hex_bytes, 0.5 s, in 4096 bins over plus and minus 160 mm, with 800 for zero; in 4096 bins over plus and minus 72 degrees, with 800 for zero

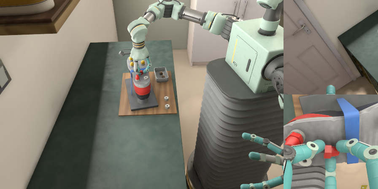R -48 717 1022, 0 100 0, 47 0 88, 21, tips 0 -19 146, 15 9 145, -16 9 146. L 254 557 358, -96 7 27, 27 2 96, 142, tips 0 82 147, 71 -41 147, -71 -41 147. Base. Camera 927, -4 65 76, 100 6 0

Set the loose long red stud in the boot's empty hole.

800800800800800800DA38007DA80B83481180C7CE82A815800800800800800800000800800800800800800800800800800800800
